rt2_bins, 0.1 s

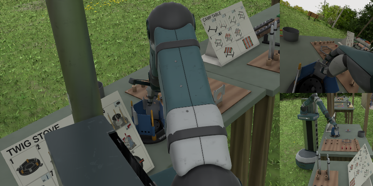R 286 666 104, -16 29 -94, 65 75 12, 14, tips 15 33 124, 21 62 125, 4 62 125. Base. Camera -159 -307 737, 33 81 -49, 90 -43 -10

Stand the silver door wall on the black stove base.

0 127 127 139 128 128 128 215 128 128 128 128 128 128 128 128 128 128 128 128
